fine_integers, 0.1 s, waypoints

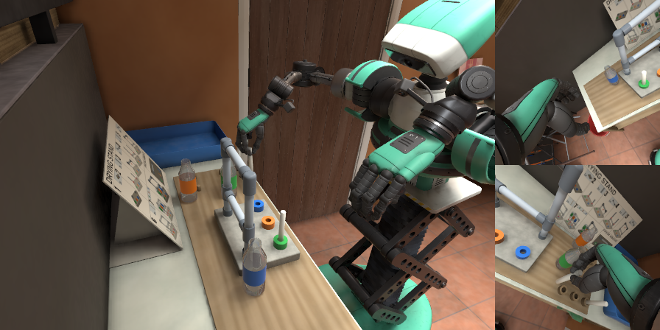R 462 -257 171, -1 0 -100, 100 -4 -1, 3, tips 15 37 124, 23 52 124, 6 58 125, -10 40 61, -21 40 55. L 439 248 317, 0 0 -100, -100 4 0, 60, tips 15 -9 124, 21 -84 126, 4 -84 126, -13 -85 122, -27 -87 109. Camera 811 553 639, -33 -79 -51, -92 38 1
46195,-25730,17087,-22620,-21675,97,310,1526,3707,12351,2312,5195,12427,611,5838,12525,-996,3974,6091,-2080,3979,5459,43898,24812,31742,-21764,22654,-8,5958,1478,-940,12436,2109,-8387,12550,392,-8409,12575,-1274,-8490,12151,-2732,-8675,10914

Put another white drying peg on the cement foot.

47725,-15740,17903,-22606,-21683,115,0,1624,5610,11650,2093,4345,12130,537,4688,11978,-987,4112,5705,-2085,3978,5256,43791,24827,31799,-21644,22786,-161,5875,1485,-984,12432,2105,-8405,12551,396,-8427,12578,-1271,-8509,12152,-2764,-8663,10873
